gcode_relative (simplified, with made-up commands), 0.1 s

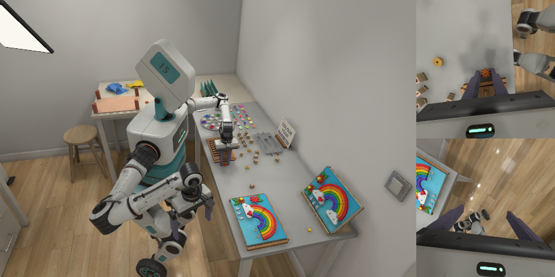R 330 -420 232, 0 0 -100, -64 -77 0, 128. L 340 194 13, 0 -1 -100, -90 -43 1, 31. Base. Camera 516 -984 1064, -19 78 -59, 97 25 2

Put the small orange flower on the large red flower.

T2 G91 G1 X0.0 Y0.0 Z5.0 A0.0 B0.0 C0.0 S0.3
